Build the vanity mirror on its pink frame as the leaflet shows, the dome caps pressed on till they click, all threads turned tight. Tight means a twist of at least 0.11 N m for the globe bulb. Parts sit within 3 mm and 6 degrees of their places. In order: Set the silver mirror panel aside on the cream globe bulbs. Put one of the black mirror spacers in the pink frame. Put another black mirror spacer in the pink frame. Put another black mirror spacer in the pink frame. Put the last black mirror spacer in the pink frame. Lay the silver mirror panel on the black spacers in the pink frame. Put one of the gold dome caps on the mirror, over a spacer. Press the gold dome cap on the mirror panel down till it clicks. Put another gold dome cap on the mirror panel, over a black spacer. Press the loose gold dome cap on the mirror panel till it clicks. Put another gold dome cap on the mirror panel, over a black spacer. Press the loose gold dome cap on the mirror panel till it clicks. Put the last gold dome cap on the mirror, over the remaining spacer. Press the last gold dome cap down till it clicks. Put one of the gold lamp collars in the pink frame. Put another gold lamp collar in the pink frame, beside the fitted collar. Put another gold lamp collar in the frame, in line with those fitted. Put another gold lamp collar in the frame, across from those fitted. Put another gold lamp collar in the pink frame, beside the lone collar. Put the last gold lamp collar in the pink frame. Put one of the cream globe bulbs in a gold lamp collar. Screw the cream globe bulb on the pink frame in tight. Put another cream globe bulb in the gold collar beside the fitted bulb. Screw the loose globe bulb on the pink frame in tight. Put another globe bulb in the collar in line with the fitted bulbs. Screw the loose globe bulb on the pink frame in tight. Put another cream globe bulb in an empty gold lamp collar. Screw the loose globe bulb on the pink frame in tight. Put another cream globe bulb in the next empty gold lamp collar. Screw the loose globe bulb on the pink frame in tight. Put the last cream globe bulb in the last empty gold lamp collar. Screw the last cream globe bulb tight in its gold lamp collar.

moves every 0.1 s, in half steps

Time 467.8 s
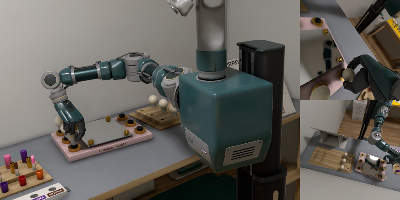C519 R422644593480597514581525447037t515521624i524573625m507573625r490540563l479540557e489584605

R500498496500550500500l501500498
R500498496500584500500r500500497l500500498
R498498496500610500500
R498498496500622502500r500501497l500500498e542486518
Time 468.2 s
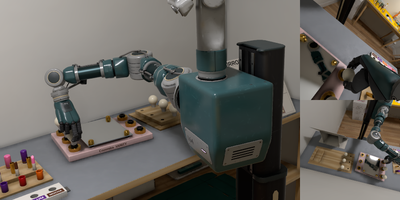C519 R422644592490597523544525414037t515521624i524573626m506572625r490540560l479540555e493583607

R496498498500624502500t501518496i499491498m500491497r500501497l500501498
R496498498500624502500l500501498
R496498500500624500500t501519495m500490497r500501498l500501498e553484515
R498498502500622500500t501521495i499490498
